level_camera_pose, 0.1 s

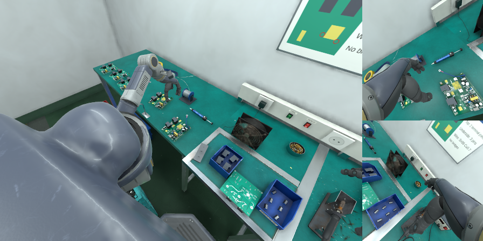R 440 409 81, 6 99 16, 34 -17 92, 96, tips 15 -22 117, 21 116 118, 4 116 120, -13 117 116, -27 111 98. L -48 510 618, 3 98 -17, -67 -11 -74, 68, tips 15 -5 124, 24 -88 125, 6 -88 126, -10 -40 66, -22 -39 60. Base. Head 46 49. Camera 683, 0 76 65, 100 0 0
R610602270506599516534483592096t500500500i500500500m500500500r500500500l500500500 L488627405503598483433489426068t500500500i500500500m500500500r500500500l500500500 B500500500 E500500

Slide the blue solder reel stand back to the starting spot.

Rl499503497 L488628405503598483433489426068l500499500 B447494501
